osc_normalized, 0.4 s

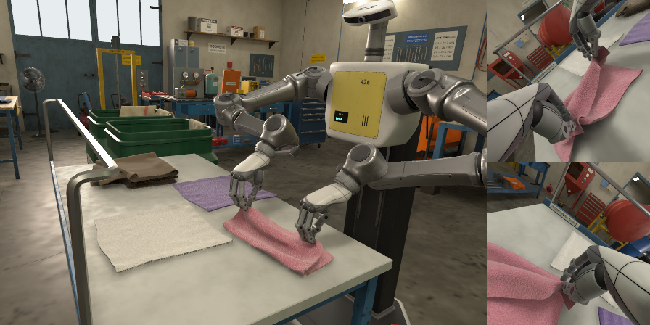R 590 43 881, 0 0 -100, 100 -2 0, 0, tips 18 49 132, 27 63 136, 7 63 135, -11 57 131. L 514 224 848, 8 -3 -100, -96 27 -8, 0, tips 18 -46 132, 18 -62 135, 6 -61 134, -11 -57 131. Base. Camera 1075 747 1236, -53 -80 -26, -84 54 4

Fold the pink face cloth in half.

[-0.069, 0.002, -0.026, 0.000, 0.000, 0.000, 1.00, 0.000, 0.000, 0.000, 0.000, 0.000, 0.000, 0.000, 0.000, 0.000, 0.000, -0.006, 0.000, -0.081, -0.005, -0.041, -0.004, -0.001, 0.020, 1.00, 0.000, 0.000, 0.000, 0.000, 0.000, 0.000, 0.000, 0.000, 0.000, 0.000, 0.000, 0.000, 0.000, 0.000, 0.000]
